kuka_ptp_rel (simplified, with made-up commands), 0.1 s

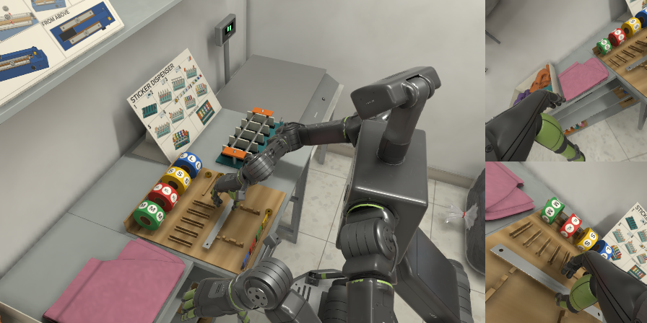R joints 60 13 -70 110 25 -108 79, 453 12 834, 1 -1 -100, 100 -9 1, 37, tips 16 21 125, 24 73 126, 7 72 126, -10 40 66, -21 39 60. L joints 140 107 -100 125 -91 95 -161, 311 440 1019, -1 0 -100, -100 0 1, 96, tips 15 12 123, 21 -106 124, 4 -106 125, -13 -107 122, -28 -104 102. Torso joints 327. Base. Camera 147 783 1792, 23 -70 -68, -95 -31 0

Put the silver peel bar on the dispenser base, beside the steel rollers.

R: PTP_REL {A1 0.58, A2 0.08, A3 -0.96, A4 -0.20, A5 0.48, A6 0.51, A7 0.86}
R: GRIP(30.4)
R: SET_thumb({thumb_x -0.5, thumb_y 1.8, thumb_z 0.0})
L: PTP_REL {A1 -0.05, A2 0.12, A3 -0.08, A4 0.05, A5 -0.08, A6 -0.10, A7 -0.07}
